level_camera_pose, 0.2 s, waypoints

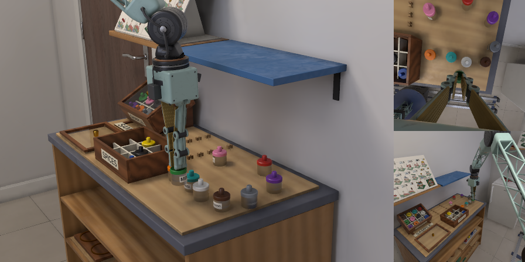R -68 530 1325, 2 100 -1, 54 -2 -84, 12. Base. Camera 1480, -1 33 95, 100 4 0
R483632581502600499554498416012 B500500500

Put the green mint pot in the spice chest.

R476629595499600501554501416000
